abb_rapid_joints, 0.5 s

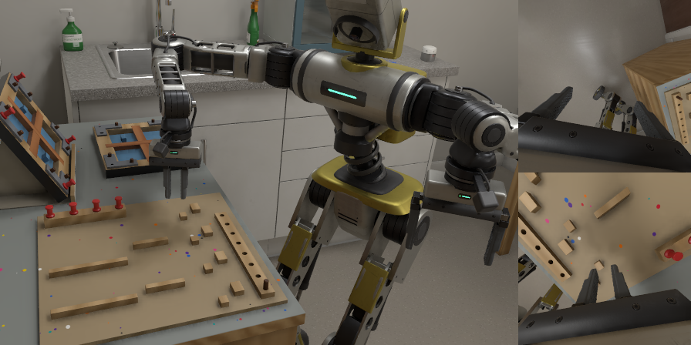R joints 92 61 -99 119 -94 79 16, 391 -233 81, 5 5 -100, 67 -74 0, 24. L joints 100 85 -81 120 -80 106 -119, 330 370 204, 0 0 -100, 42 -91 0, 110. Torso joints 368. Base. Camera 1069 597 671, -68 -58 -45, -67 74 6
T_ROB_R: MoveAbsJ [92.2,61.4,-99.2,119.0,-93.9,79.2,15.8], vmax, fine, tool0;
T_ROB_R: g_MoveTo 24.0;
T_ROB_L: MoveAbsJ [99.9,84.9,-81.3,119.6,-79.9,105.6,-118.7], vmax, fine, tool0;
T_ROB_L: g_MoveTo 110.0;
Set_torso [367.7];
Set_base [0.0,0.0,0.0];

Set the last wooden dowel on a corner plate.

T_ROB_R: MoveAbsJ [91.2,38.9,-97.7,112.0,-93.9,78.2,23.3], vmax, fine, tool0;
T_ROB_R: g_MoveTo 27.0;
T_ROB_L: MoveAbsJ [100.0,84.8,-81.3,119.5,-79.8,105.7,-118.8], vmax, fine, tool0;
Set_torso [366.8];
Set_base [-0.1,0.0,0.0];
